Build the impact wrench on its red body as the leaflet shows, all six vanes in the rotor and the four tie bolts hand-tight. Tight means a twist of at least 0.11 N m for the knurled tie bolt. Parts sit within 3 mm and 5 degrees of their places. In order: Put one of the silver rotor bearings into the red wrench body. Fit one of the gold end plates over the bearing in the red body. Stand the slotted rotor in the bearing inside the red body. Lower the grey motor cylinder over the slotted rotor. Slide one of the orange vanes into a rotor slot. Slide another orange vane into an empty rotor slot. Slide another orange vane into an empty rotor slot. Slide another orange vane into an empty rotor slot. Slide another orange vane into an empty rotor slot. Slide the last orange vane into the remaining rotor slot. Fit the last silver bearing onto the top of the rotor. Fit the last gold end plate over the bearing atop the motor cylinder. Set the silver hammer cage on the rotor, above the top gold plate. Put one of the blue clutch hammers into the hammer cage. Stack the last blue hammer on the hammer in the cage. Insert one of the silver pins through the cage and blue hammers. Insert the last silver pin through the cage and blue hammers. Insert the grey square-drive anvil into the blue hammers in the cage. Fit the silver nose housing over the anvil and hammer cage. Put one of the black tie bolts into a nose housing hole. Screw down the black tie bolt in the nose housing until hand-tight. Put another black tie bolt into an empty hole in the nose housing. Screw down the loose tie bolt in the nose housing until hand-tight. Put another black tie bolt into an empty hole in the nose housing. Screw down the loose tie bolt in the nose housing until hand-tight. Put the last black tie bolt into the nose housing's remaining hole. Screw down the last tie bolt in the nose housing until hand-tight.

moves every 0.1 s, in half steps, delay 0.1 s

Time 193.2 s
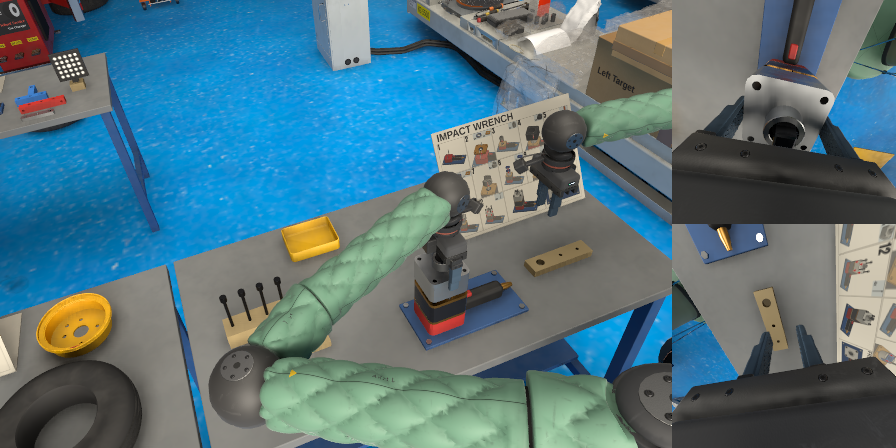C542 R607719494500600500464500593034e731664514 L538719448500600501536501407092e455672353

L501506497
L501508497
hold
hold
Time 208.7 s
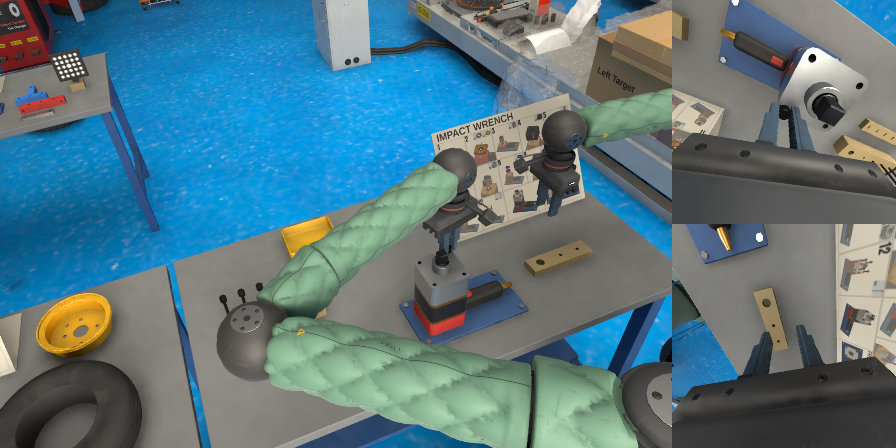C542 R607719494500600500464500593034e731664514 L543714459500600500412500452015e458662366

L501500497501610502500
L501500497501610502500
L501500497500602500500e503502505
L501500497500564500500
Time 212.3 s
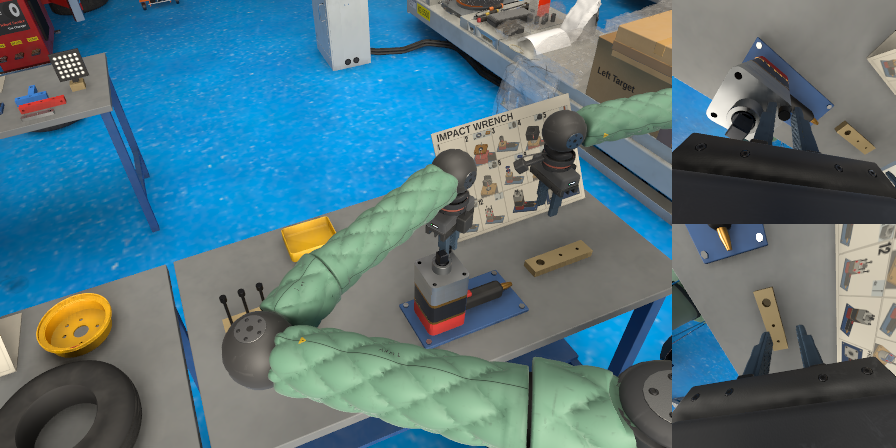C542 R607719494500600500464500593034e731663514 L543715459500600500560500580022e459669366

L499498498500394500500
L501498497500404500485
hold
L501498497500502500500
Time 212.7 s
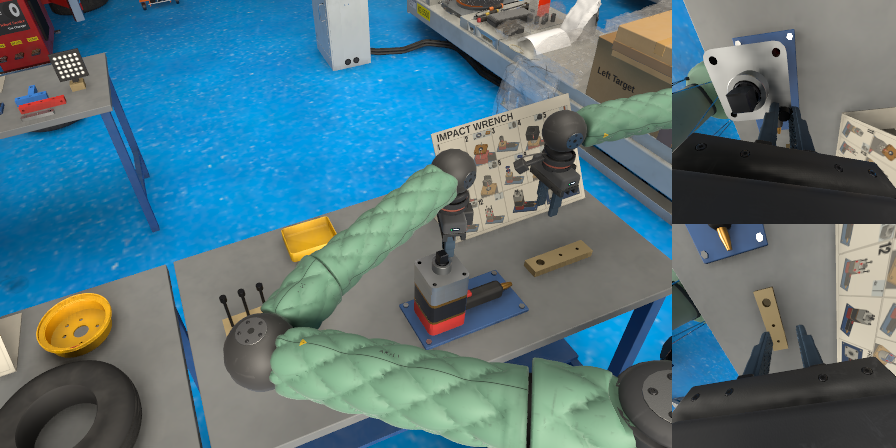C542 R607719494500600500464500593034e731663514 L543715459500600499490501599015e459670366

L501498497500554500500e499496503
L501498497500590500500
L501498497500604500500
L501498497502606499500e501496502
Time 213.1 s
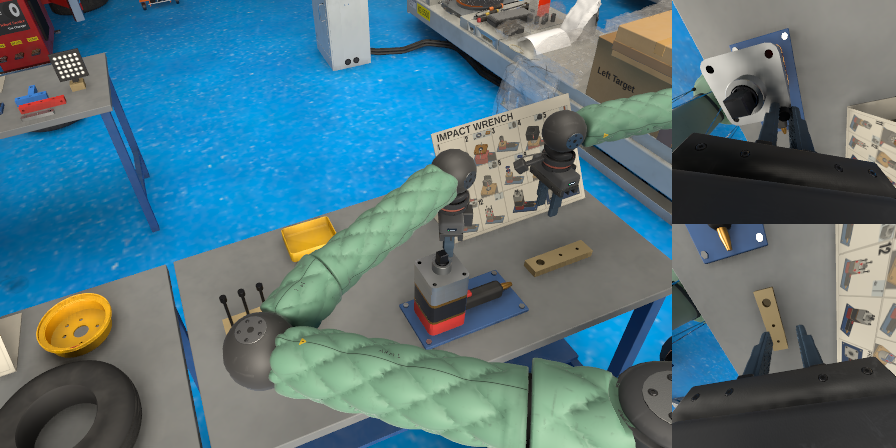C542 R607719494500600500464500593034e731664514 L543715459500600499518501598015e459669366

L501498497500606500500
L501498497500606500500
L501496497500606500500
L501496497500604500500e499496503
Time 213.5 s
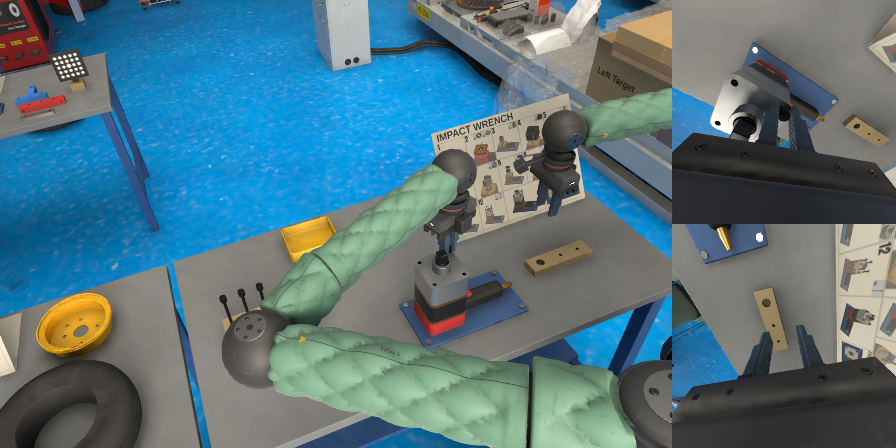C542 R607719494500600500464500593034e731663514 L543715459500600500582500557015e459668366

L500496496500606500500
L500496496500608500500
L500496496500606500500e503494505
L500496496500606500500
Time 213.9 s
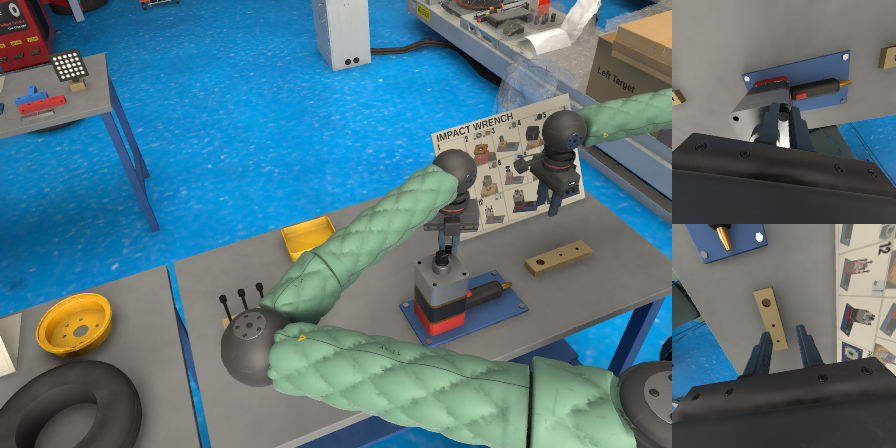C542 R607719494500600500464500593034e731664514 L543715459500600500599500484015e458667366

L500496496500606500500
L498496496500606500500
L498496496500604500500e503500505
L498496496500604500500
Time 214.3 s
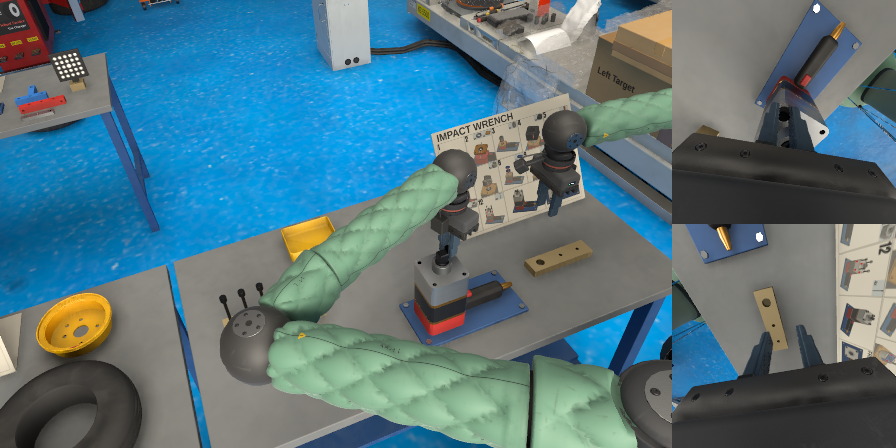C542 R607719494500600500464500593034e731663514 L543715459500600500559500419015e458666366

L498496496500606500500e503496505
L499496498500606500500
L499496498500608500500
L499496498500606500500e499496503
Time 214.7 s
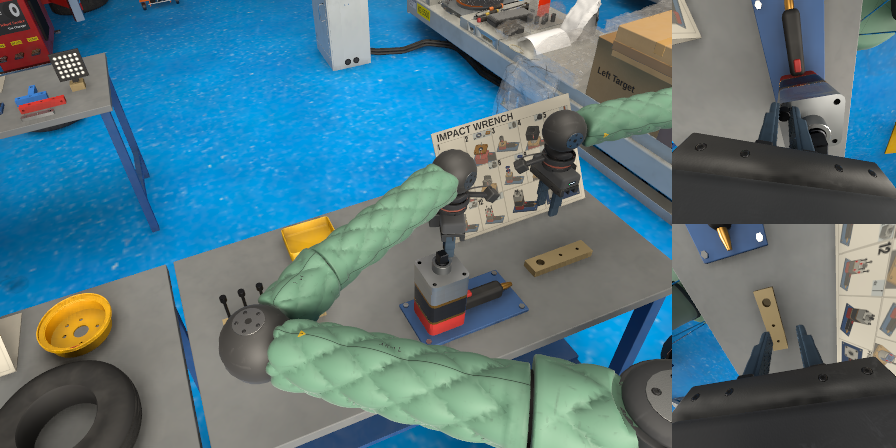C542 R607719494500600500464500593034e731663514 L543715459500600500477500403015e458664366

L499496498500604500500
L499496498500606500500
L499496498500608500500
L499496498500604500500e499496503
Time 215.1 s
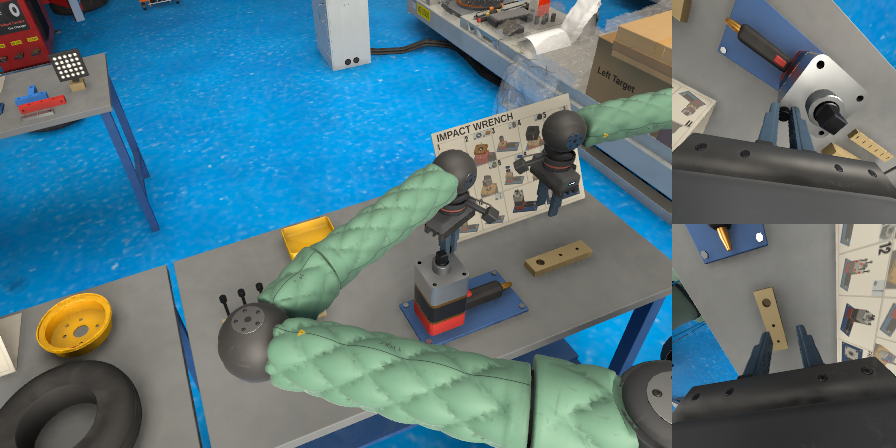C542 R607719494500600500464500593034e731663514 L543715459500600500421500439015e458663366

L499496498500606500500
L499496498500606500500
L499496498500606500500e503500505
L499496498500598500500
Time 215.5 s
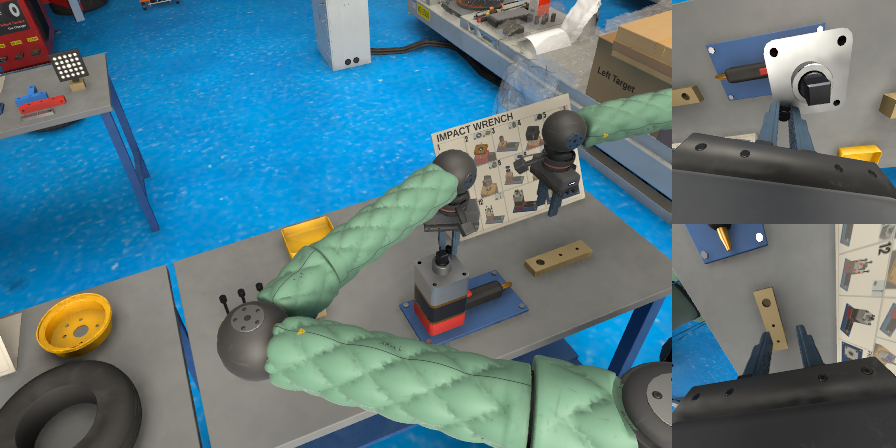C542 R607719494500600500464500593034e731664514 L543715459500600500401500511015e458663366

L499496498500564500500
hold
hold
hold
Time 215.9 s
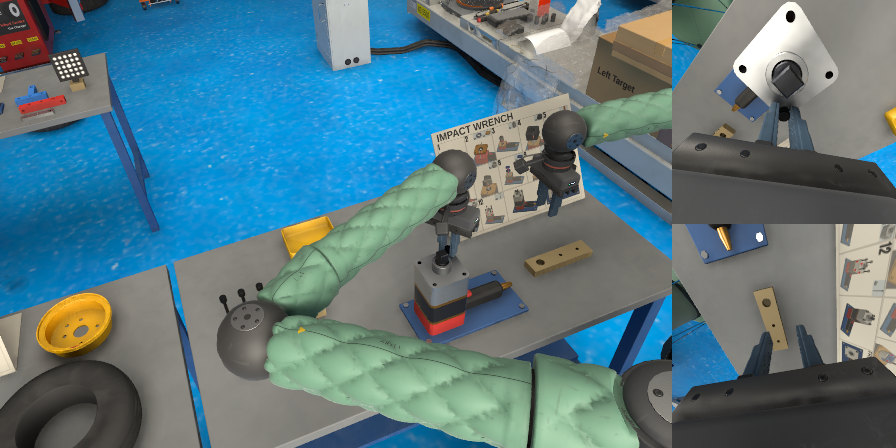C542 R607719494500600500464500593034e731663514 L543715459500600500417500555015e458662366

L501496497500488500515
L501496497500472500507
L501498497500438500500e503504507
L499498498500408500500
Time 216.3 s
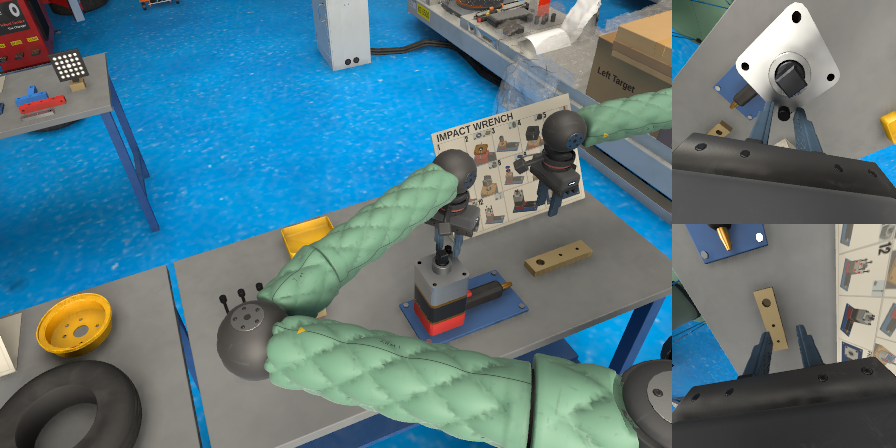C542 R607719494500600500464500593034e731663514 L543715459500600500412500547030e458662366

L499498498500392500500
L501498497500390500500e503508505
L501498497500390500500
L501496497500390500500
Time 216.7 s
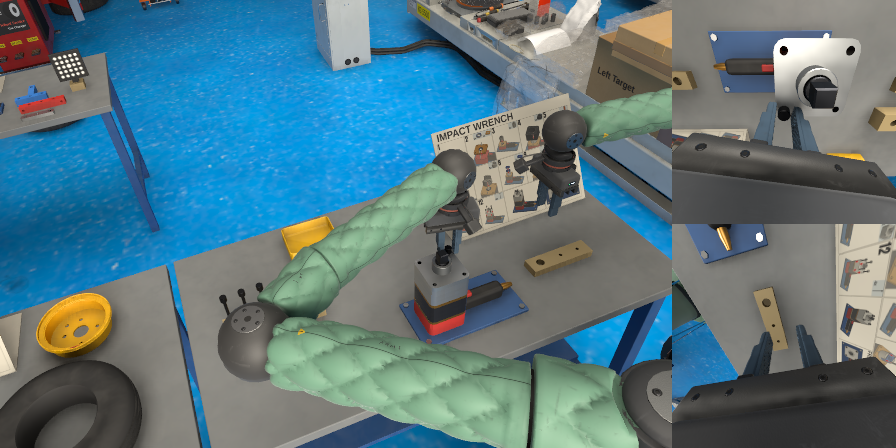C542 R607719494500600500464500593034e731663514 L543715459500600499403500476022e458663366

L500498496500390500500e502508504
L498498496501392502500
L499496498501390502500
L501496497500390500500e503506507
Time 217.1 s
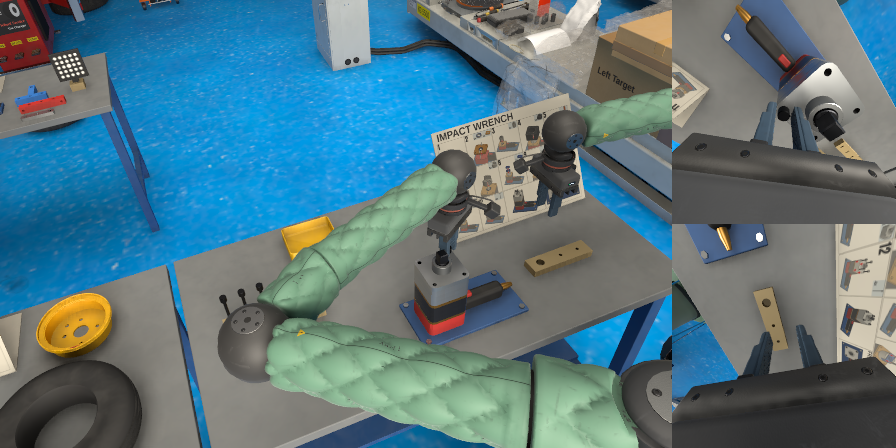C542 R607719494500600500464500593034e731663514 L543715459500600500450500414022e458664366

L501498497500390500500
L499498498500392500500
L501498497500390500500
L501496497500390500500e503510505
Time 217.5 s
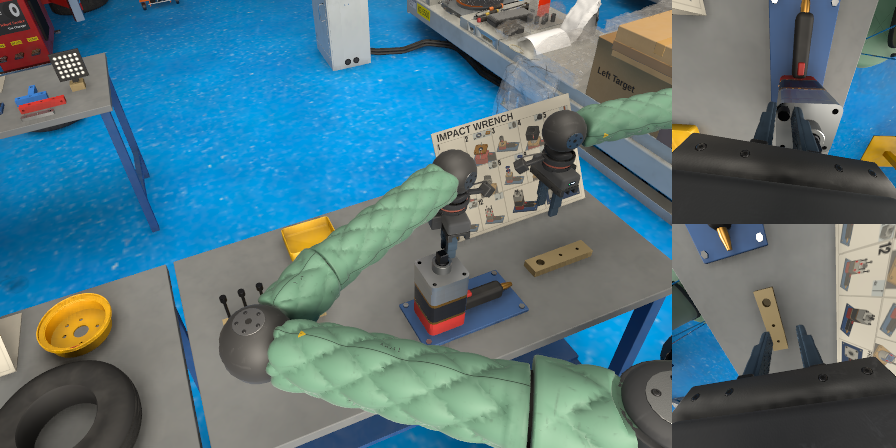C542 R607719494500600500464500593034e731663514 L543715459500600500527500404022e458665366

L501498497500392500500
L499498498500392500500e503506505
L499498498502390499500
L499496498502390499500
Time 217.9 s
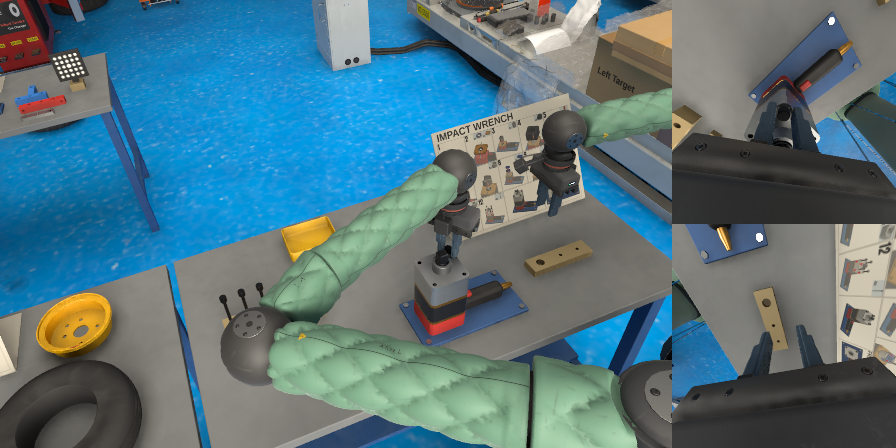C542 R607719494500600500464500593034e731663514 L543715459500600499588500453022e459666367

L500496496500390500500e501512502
L500498496500390500500
L501498497500388500500e503508505
L501498497500390500500
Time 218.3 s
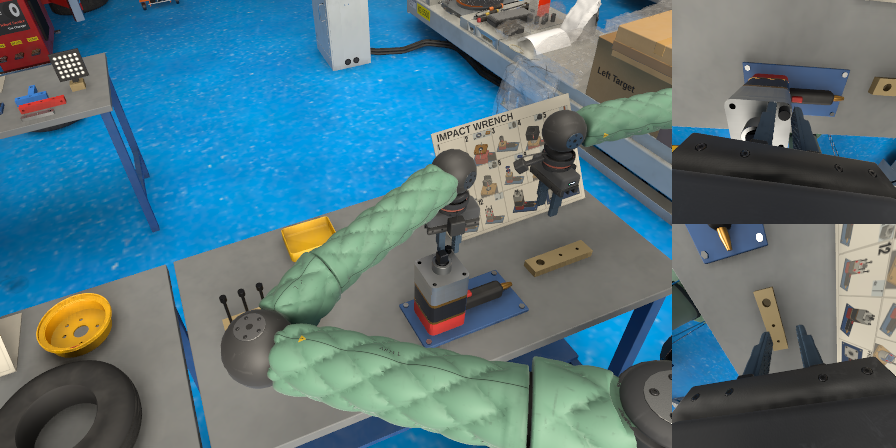C542 R607719494500600500464500593034e731663514 L543715459500600500595500531022e459668366

L499496498500390500500
L499498498500392500500e502510504
L501496497500390500500
L501496497500390500497
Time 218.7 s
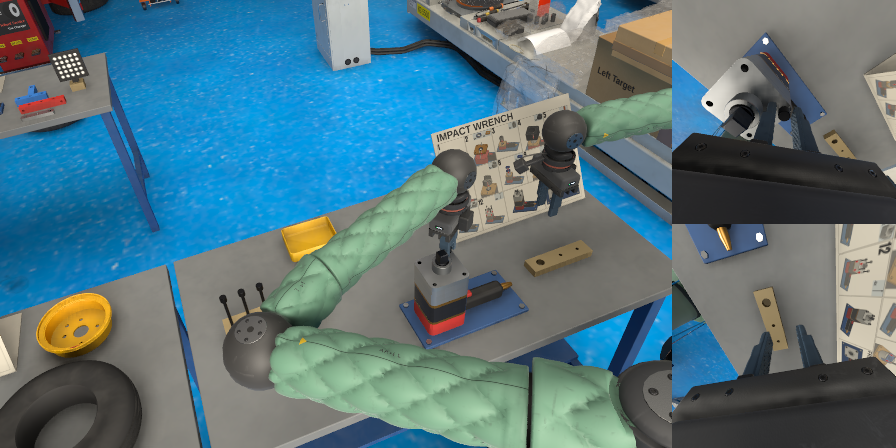C542 R607719494500600500464500593034e731664514 L543715459500600500543500590022e459669366

L501498497502388499500e504512505
L499498498502398499486
L499498498500446500500
L499498498500502500500
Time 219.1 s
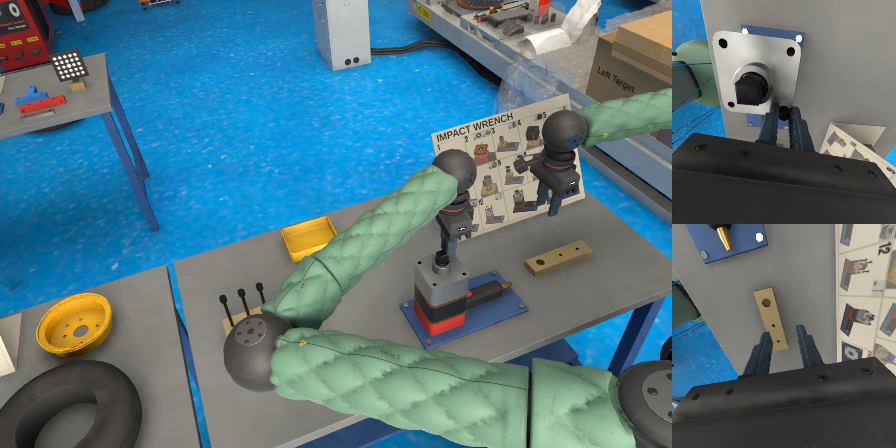C542 R607719494500600500464500593034e731663514 L543715459500600500468500595015e459670366

L499498498500556500500
L499498498500592500500e499494503
L499498498500608500500
L499498498500610500500
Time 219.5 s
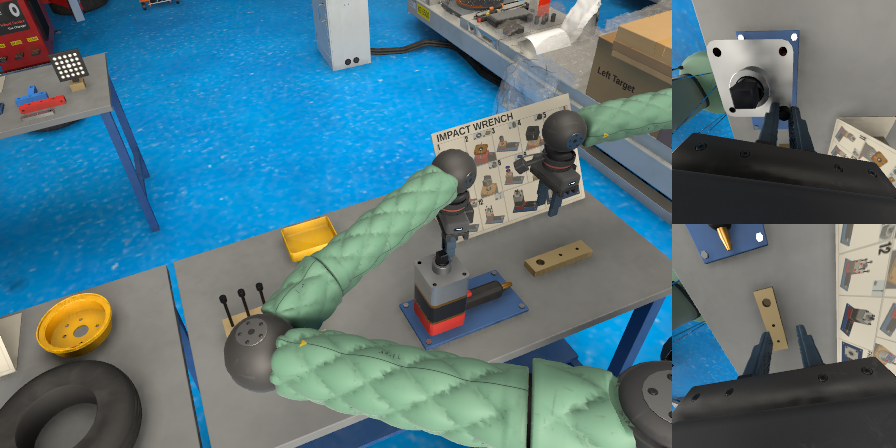C542 R607719494500600500464500593034e731664514 L543715459500600500497500600014e459670366

L499496498500610500500
L499496498500610500500e499494503
L499496498500612500500
L499496498500608500500
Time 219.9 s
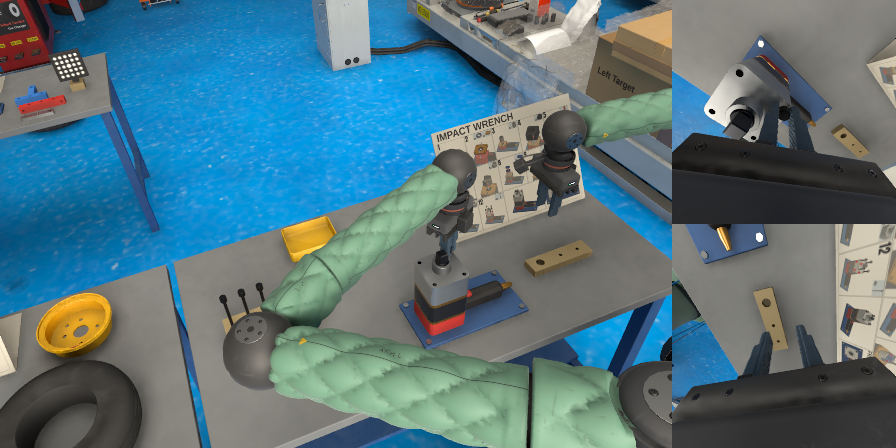C542 R607719494500600500464500593034e731664514 L543715459500600500570500571014e459668366

L499496498500610500500e498496501
L499496498500610500500
L499496498500610500500
L499496498500612500500e498496501
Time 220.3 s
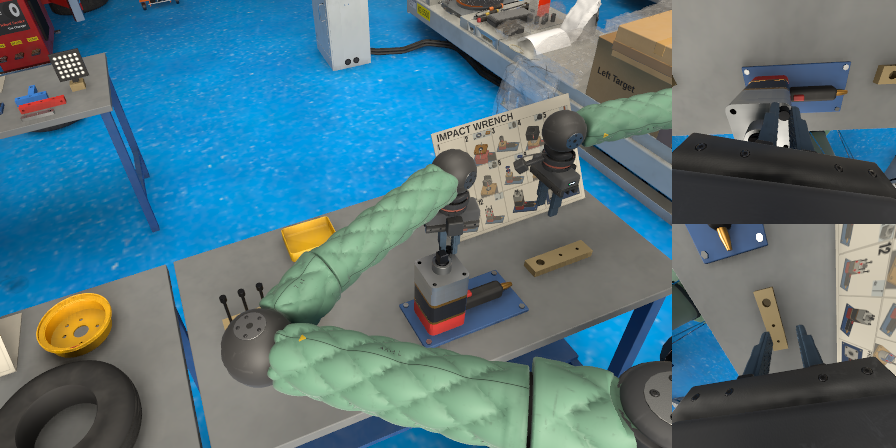C542 R607719494500600500464500593034e731664514 L543715459500600500600500500014e459667366

L499496498500608500500
L501496497500608500500
L501496497500612500500e503498505
L501496497500612500500
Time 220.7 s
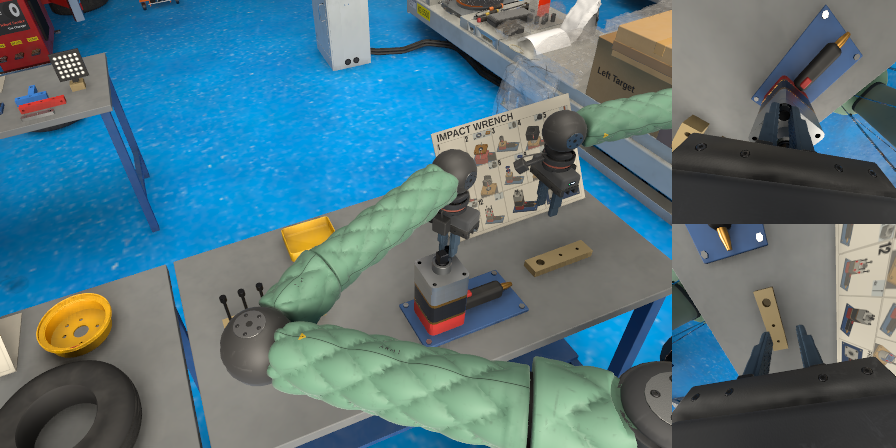C542 R607719494500600500464500593034e731664514 L543715459500600500569500428014e458666366

L501496497500608500500
L501496497500610500500e499494503
L501496497500610500500
L501496497500612500500
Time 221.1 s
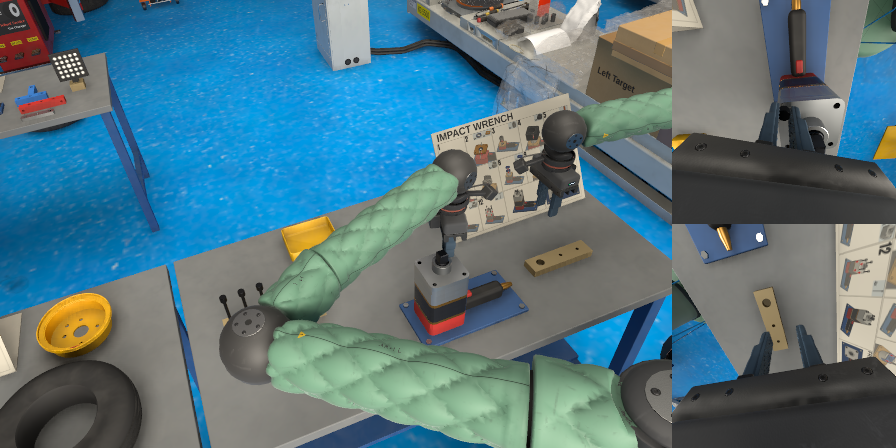C542 R607719494500600500464500593034e731663514 L543715459500600500496500400014e458664366

L501496497500608500500
L501496497500608500500e503498505
L501496497500610500500
L501496497500610500500
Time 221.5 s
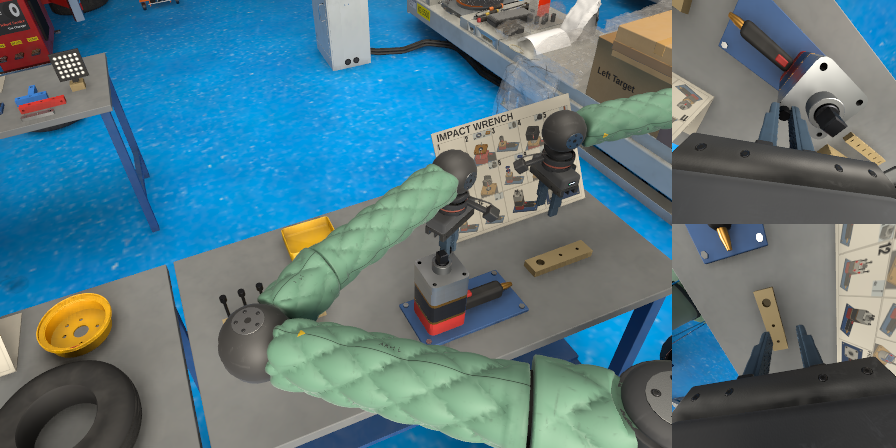C542 R607719494500600500464500593034e731663514 L543715459500600500425500434014e458663366

L501496497500612500500e500496504
L501496497500610500500
L501496497500608500500
L501496497500602500500
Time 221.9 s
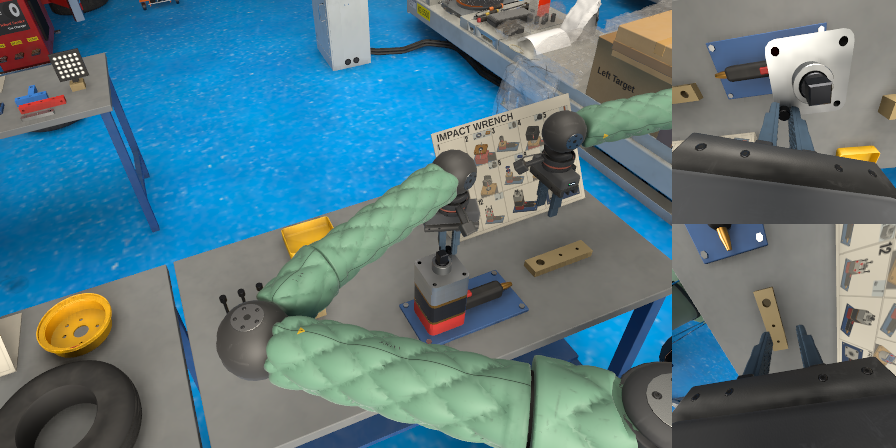C542 R607719494500600500464500593034e731664514 L543715459500600500400500509014e458662366

L501496497500566500500
hold
L501494497500504500500
hold
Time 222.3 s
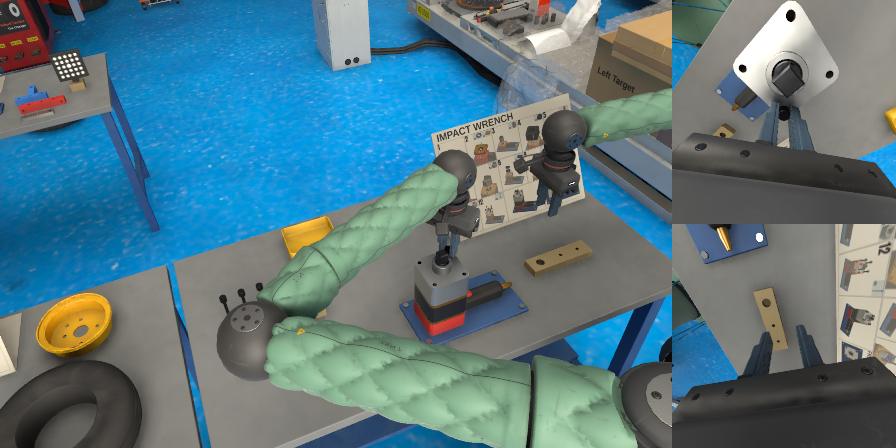C542 R607719494500600500464500593034e731664514 L543715459500600500416500555014e458662366

hold
L501496497500488500515e503500505
L499498498500470500508
L499498498500438500500
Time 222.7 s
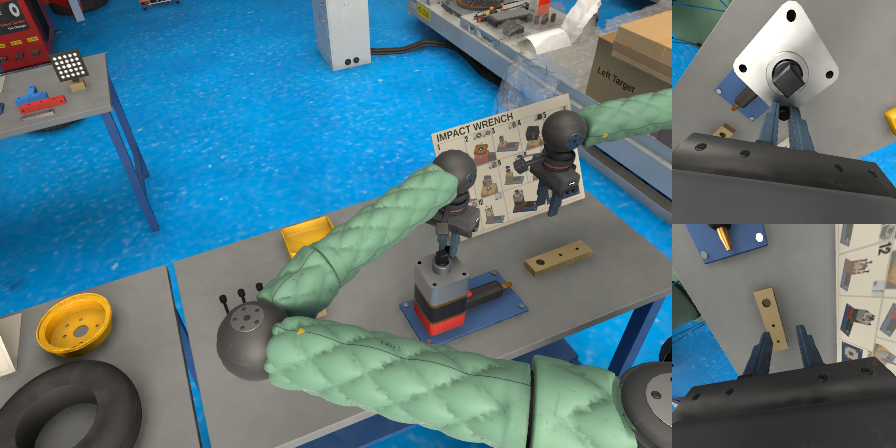C542 R607719494500600500464500593034e731664514 L543715459500600500415500553014e458662366

L500498496500410500500e503506505
L501498497500392500500
L499498498500390500500
L499498498500392500500e503510505
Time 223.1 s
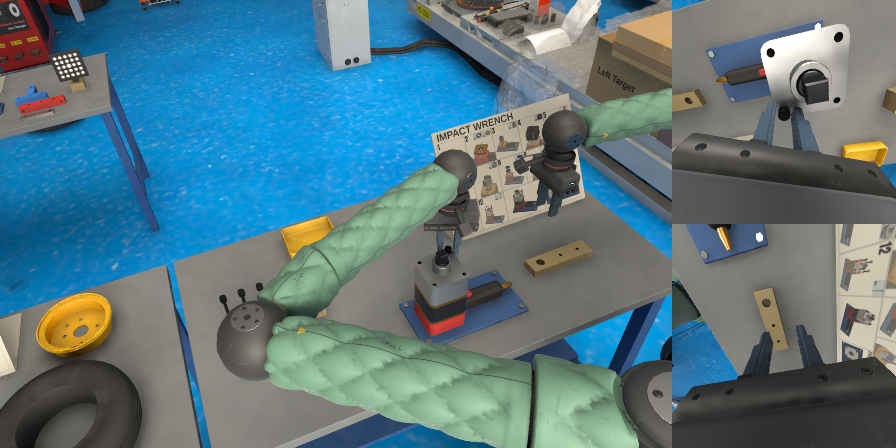C542 R607719494500600500464500593034e731663514 L543715459500600500400500496022e458662366

L500496496500390500500
L500496496500390500500
L501498497500388500500e503508507
L499498498500390500500
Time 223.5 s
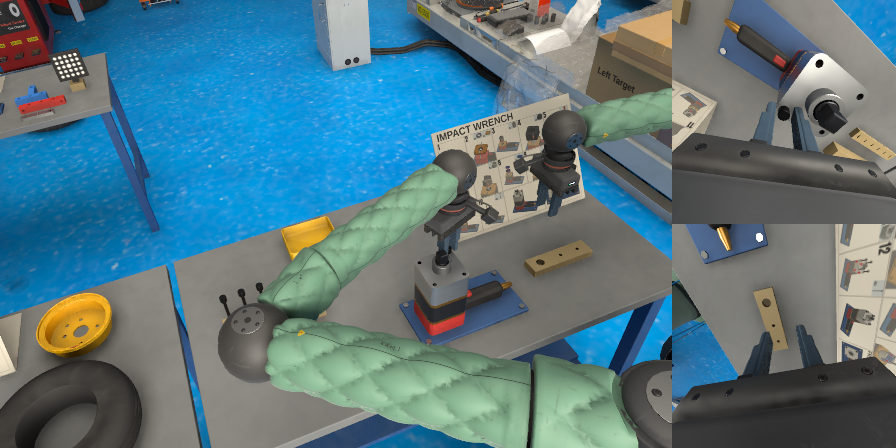C542 R607719494500600500464500593034e731663514 L543715459500600500433500426022e458664366

L499496498500390500500
L501498497500392500500e503510505
L501498497500390500500
L501496497500390500500
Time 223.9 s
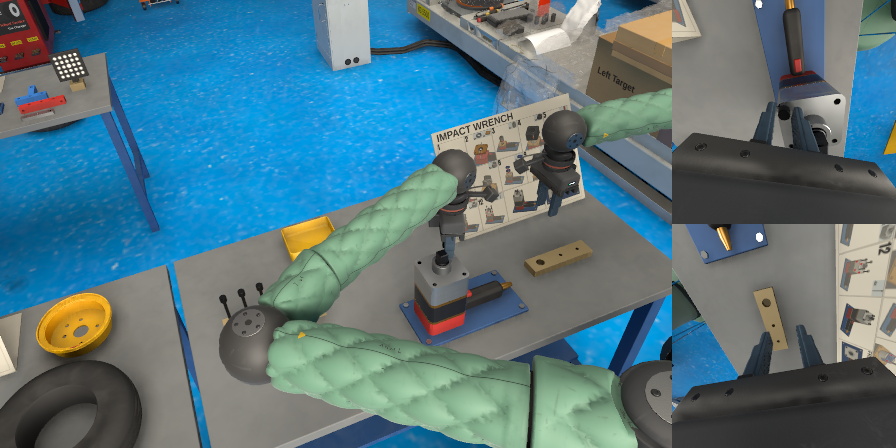C542 R607719494500600500464500593034e731663514 L543715459500600500507500400022e458665366

L499496498500390500500e503506505
L499498498500388500500
L501498497500390500500
L501498497500392500500
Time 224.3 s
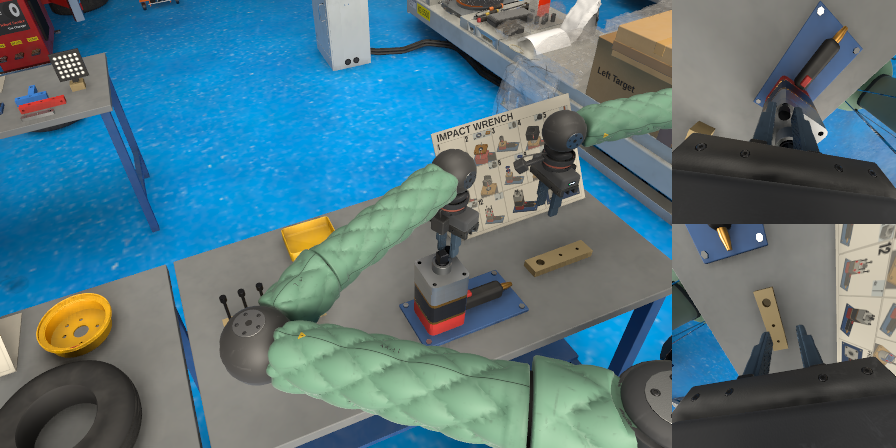C542 R607719494500600500464500593034e731663514 L543715459500600500577500437022e458666366

L501496497500390500500e503508505
L498498496500388500500
L498496496500390500500
L501498497500388500500e502510504
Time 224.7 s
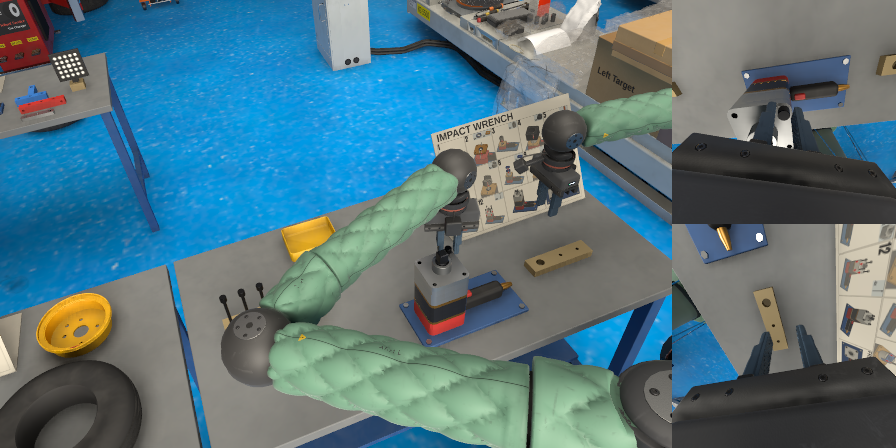C542 R607719494500600500464500593034e731663514 L543715459500600500599500511022e459667366

L501498497500390500500
L501498497500390500500
L499496498500392500500e502510504
L499496498501388502500
